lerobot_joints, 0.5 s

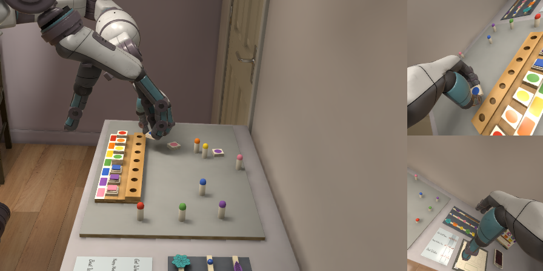R joints 42 94 14 108 90 -77 19, 616 -560 388, 0 0 -100, 100 0 0, 119, tips 21 -14 152, 30 130 154, 6 130 155. L joints 121 46 -102 121 53 -57 59, 673 50 80, 0 0 -100, -88 47 0, 28, tips 21 -32 153, 34 -81 155, 10 -81 155. Torso joints 385. Base. Camera 691 -1271 722, 10 89 -44, 99 -7 8
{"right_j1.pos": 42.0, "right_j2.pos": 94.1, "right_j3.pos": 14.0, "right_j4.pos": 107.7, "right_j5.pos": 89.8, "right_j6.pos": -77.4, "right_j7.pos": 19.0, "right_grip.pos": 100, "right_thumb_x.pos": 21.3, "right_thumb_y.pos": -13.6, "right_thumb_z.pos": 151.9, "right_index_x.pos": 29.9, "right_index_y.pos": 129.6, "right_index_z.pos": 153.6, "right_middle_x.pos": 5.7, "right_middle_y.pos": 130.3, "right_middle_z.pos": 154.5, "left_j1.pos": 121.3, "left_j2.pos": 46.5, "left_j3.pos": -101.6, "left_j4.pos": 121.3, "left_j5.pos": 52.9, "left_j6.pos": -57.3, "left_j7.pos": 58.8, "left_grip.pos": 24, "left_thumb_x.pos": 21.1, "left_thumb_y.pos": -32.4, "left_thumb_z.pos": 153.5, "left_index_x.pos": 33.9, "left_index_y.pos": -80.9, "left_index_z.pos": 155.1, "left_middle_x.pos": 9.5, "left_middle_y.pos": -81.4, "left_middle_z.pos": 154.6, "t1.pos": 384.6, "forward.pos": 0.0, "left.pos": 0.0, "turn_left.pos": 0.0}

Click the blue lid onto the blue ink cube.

{"right_j1.pos": 42.1, "right_j2.pos": 93.7, "right_j3.pos": 14.0, "right_j4.pos": 107.8, "right_j5.pos": 89.6, "right_j6.pos": -77.5, "right_j7.pos": 19.0, "right_grip.pos": 100, "right_thumb_x.pos": 21.2, "right_thumb_y.pos": -13.5, "right_thumb_z.pos": 151.9, "right_index_x.pos": 30.0, "right_index_y.pos": 129.5, "right_index_z.pos": 153.6, "right_middle_x.pos": 5.7, "right_middle_y.pos": 130.2, "right_middle_z.pos": 154.5, "left_j1.pos": 118.8, "left_j2.pos": 33.4, "left_j3.pos": -99.0, "left_j4.pos": 125.7, "left_j5.pos": 45.4, "left_j6.pos": -77.9, "left_j7.pos": 86.0, "left_grip.pos": 12, "left_thumb_x.pos": 21.9, "left_thumb_y.pos": -42.7, "left_thumb_z.pos": 150.7, "left_index_x.pos": 33.2, "left_index_y.pos": -75.5, "left_index_z.pos": 152.9, "left_middle_x.pos": 9.2, "left_middle_y.pos": -77.1, "left_middle_z.pos": 153.2, "t1.pos": 386.2, "forward.pos": 0.1, "left.pos": 0.0, "turn_left.pos": 0.0}
